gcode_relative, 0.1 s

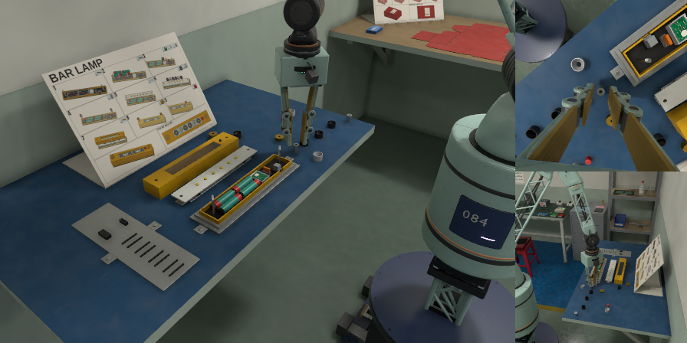R 203 -497 834, -1 0 -100, 71 -71 0, 30. Base. Camera 1061 3 1408, -66 -49 -58, -60 80 0

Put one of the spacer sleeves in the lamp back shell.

G91 G1 X0.1 Y0.0 Z-4.8
